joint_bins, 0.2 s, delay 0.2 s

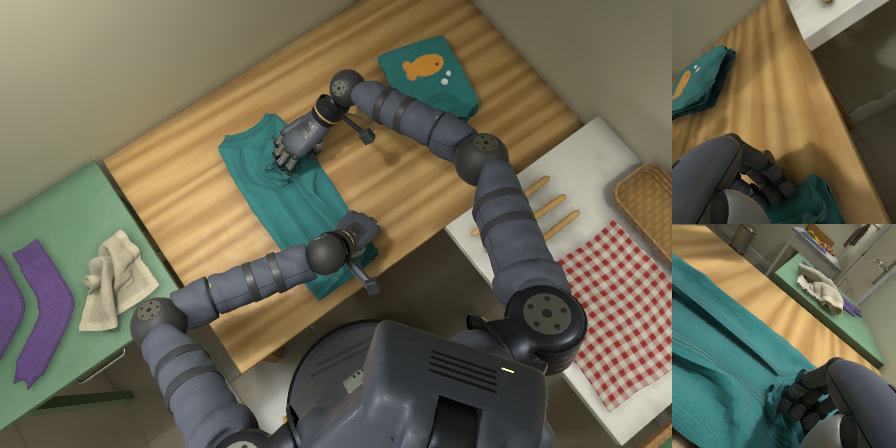R joints 67 21 -82 50 123 -66 -87, 593 -64 822, -3 18 -98, -17 97 18, 47, tips 15 13 123, 21 75 125, 4 75 125, -13 76 122, -28 78 110. L joints 60 17 -94 111 40 -59 33, 364 -103 818, -1 3 -100, -39 92 3, 30, tips 15 -22 124, 21 -67 125, 4 -69 125, -13 -67 122, -27 -69 109. Torso joints 693. Base. Camera 145 68 1990, 23 -12 -96, -43 -90 0

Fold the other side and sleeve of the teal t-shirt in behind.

129 127 126 129 125 129 132 168 128 126 128 128 131 128 128 131 128 128 131 128 128 131 128 128 129 128 129 128 129 128 90 128 127 128 128 126 128 128 127 128 128 126 128 128 127 128 128 128 128 128
